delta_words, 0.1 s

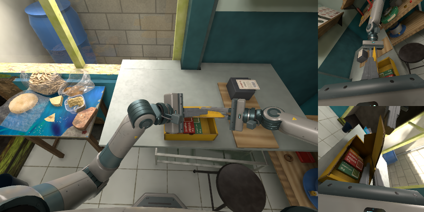R 209 572 398, -84 37 39, -1 -74 67, 11. L 169 469 323, 85 41 32, 2 59 -81, 0. Base. Head 2 53. Camera 703, 0 80 60, 100 0 0

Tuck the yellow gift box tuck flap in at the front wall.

R up 1 tipaway 0 close 11 L right 1 down 3 near 5 tipaway 0 E501499
